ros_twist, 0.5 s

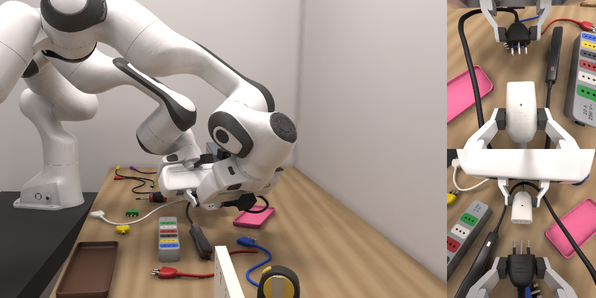R 595 -126 88, -36 59 -72, 86 52 0, 34. L 538 -27 61, 35 -68 -64, -89 -46 0, 37. Camera 537 -1259 413, 4 98 -17, 100 -4 2

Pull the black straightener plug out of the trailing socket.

right_twist: {linear: {x: 0.058, y: 0.087, z: -0.025}, angular: {x: -0.06, y: -0.10, z: 0.69}}
right_gripper: {position: 0.000}
left_twist: {linear: {x: -0.020, y: 0.039, z: -0.076}, angular: {x: 0.16, y: 0.08, z: 0.15}}
left_gripper: {position: 0.028}
